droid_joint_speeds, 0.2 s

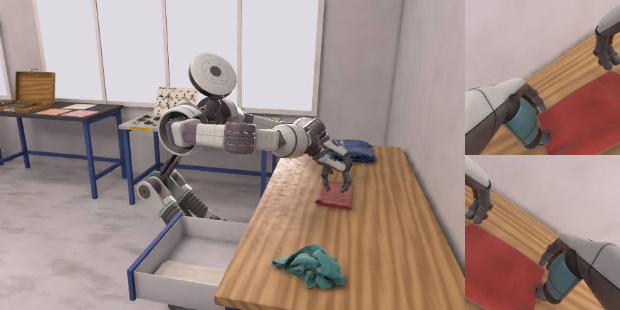R joints 137 35 -109 108 54 -63 80, 800 -29 888, 8 0 -100, 99 12 8, 43, tips 21 26 153, 30 90 154, 6 90 154. L joints 94 48 -56 116 39 -88 60, 776 194 889, 8 1 -100, -99 -10 -8, 44, tips 21 -26 153, 30 -90 154, 6 -90 155. Torso joints 322. Base. Camera 1018 -1728 1587, -38 87 -31, 92 40 0

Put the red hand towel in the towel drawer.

[-0.02, -0.17, 0.02, -0.48, 0.51, 0.11, -0.44, 0.63, 0.000, 0.000, 0.000, 0.000, 0.000, 0.000, 0.000, 0.000, 0.000, 0.12, -0.17, -0.01, -0.42, 0.23, -0.03, -0.19, 0.63, 0.000, 0.000, 0.000, 0.000, 0.000, 0.000, 0.000, 0.000, 0.000, -0.001, 0.000, 0.000, 0.00]
